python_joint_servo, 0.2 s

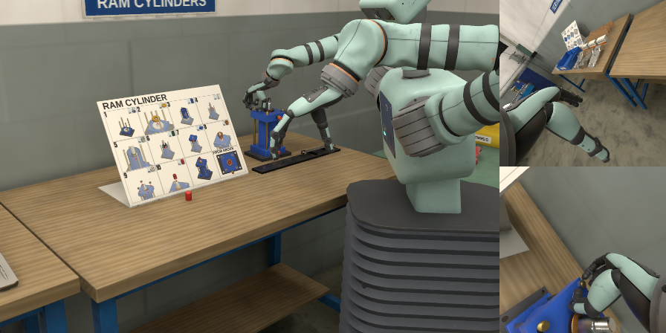R joints 121 109 -121 113 -132 67 -129, 480 -484 155, 0 0 -100, 85 -53 0, 11, tips 15 23 91, 15 56 91, 6 37 61. L joints 74 147 -50 131 129 -69 57, 328 436 308, 0 0 -100, -94 -35 0, 81, tips 13 10 103, 18 -89 104, 3 -90 105. Torso joints 203. Base. Camera 346 1295 576, 8 -94 -33, -100 -9 1
right.servo_j([2.118, 1.900, -2.104, 1.978, -2.305, 1.164, -2.251])
right.gripper.move(0.011)
right.move_thumb(0.015, 0.023, 0.091)
right.move_index(0.015, 0.056, 0.091)
right.move_middle(0.006, 0.037, 0.061)
left.servo_j([1.285, 2.564, -0.869, 2.295, 2.249, -1.211, 1.000])
left.gripper.move(0.081)
left.move_thumb(0.013, 0.010, 0.103)
left.move_index(0.018, -0.089, 0.104)
left.move_middle(0.003, -0.090, 0.105)
torso.move(0.203)
base.move(0.000, 0.000, 0.000)

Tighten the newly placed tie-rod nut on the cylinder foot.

right.servo_j([2.116, 1.907, -2.104, 1.976, -2.303, 1.161, -2.254])
right.move_thumb(0.014, 0.022, 0.091)
right.move_index(0.015, 0.055, 0.091)
left.servo_j([1.286, 2.566, -0.868, 2.296, 2.250, -1.212, 1.000])
